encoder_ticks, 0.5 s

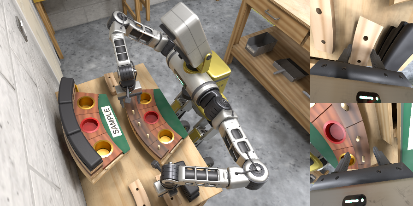R joints 126 20 -105 106 -58 80 -3, 357 -30 150, 0 0 -100, 99 -14 0, 69. L joints 119 82 -117 112 -86 90 -60, 367 388 43, -1 0 -100, -100 0 1, 54. Torso joints 280. Base. Camera 527 607 1052, -25 -53 -81, -90 43 0
3479,2280,854,3259,1389,2961,2011,69,3397,2976,712,3328,1071,3067,1366,54,280,0,0,2048

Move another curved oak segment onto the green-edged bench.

3448,2279,828,3288,1348,2919,2036,69,3369,2980,701,3331,1052,3034,1366,43,280,0,0,2048
